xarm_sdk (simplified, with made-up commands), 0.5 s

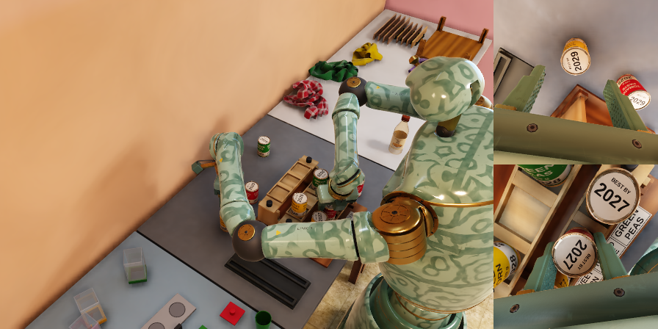R 343 0 89, 21 -21 -96, -71 -70 0, 44. L 590 185 130, 0 0 -100, 38 -92 0, 73. Base. Camera 38 891 1142, 41 -59 -70, -81 -58 2
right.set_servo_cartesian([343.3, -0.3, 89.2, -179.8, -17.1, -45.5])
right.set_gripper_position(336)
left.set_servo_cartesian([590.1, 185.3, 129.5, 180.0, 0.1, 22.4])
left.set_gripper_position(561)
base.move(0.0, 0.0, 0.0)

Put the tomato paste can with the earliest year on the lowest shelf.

right.set_servo_cartesian([343.2, 0.1, 88.6, -180.0, -16.7, -45.4])
right.set_gripper_position(421)
left.set_servo_cartesian([590.3, 185.3, 129.6, 180.0, 0.1, 22.4])
